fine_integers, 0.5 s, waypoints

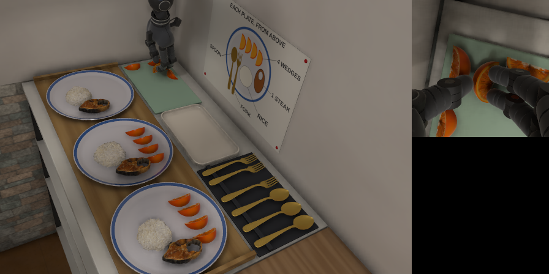R 974 -157 41, 21 13 -97, -27 -95 -19, 16, tips 0 -20 177, 15 19 178, -15 19 178. Base. Camera -2 -874 771, 67 34 -66, 54 -84 12
97396,-15658,4117,-29354,4333,-2796,1629,0,-1988,17667,1517,1893,17803,-1517,1889,17802,0,0,0

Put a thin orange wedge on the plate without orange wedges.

97112,-15619,3844,-29321,4651,-2832,0,0,-1163,17669,1517,1091,17810,-1517,1089,17810,0,-1,3
